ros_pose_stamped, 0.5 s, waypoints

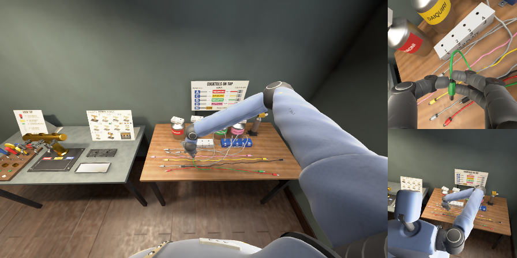R 759 -13 146, 53 5 -85, -60 -69 -41, 5, tips 0 -16 158, 15 6 161, -15 15 161. Base. Camera 140 -11 971, 71 -5 -70, -8 -100 0
pose: {position: {x: 0.7593, y: -0.0135, z: 0.1463}, orientation: {x: -0.887, y: 0.371, z: -0.243, w: 0.129}}
gripper: {position: 0.0047}
thumb: {thumb_x: 0.0000, thumb_y: -0.0163, thumb_z: 0.1581}
index: {index_x: 0.0152, index_y: 0.0064, index_z: 0.1608}
middle: {middle_x: -0.0152, middle_y: 0.0154, middle_z: 0.1606}
base: {forward: 0.0000, left: 0.0000, turn_left: 0.000}

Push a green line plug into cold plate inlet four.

pose: {position: {x: 0.8081, y: -0.0916, z: 0.1621}, orientation: {x: -0.866, y: 0.247, z: -0.425, w: 0.096}}
gripper: {position: 0.0000}
thumb: {thumb_x: 0.0000, thumb_y: -0.0002, thumb_z: 0.1490}
index: {index_x: 0.0152, index_y: -0.0083, index_z: 0.1516}
middle: {middle_x: -0.0152, middle_y: 0.0006, middle_z: 0.1532}
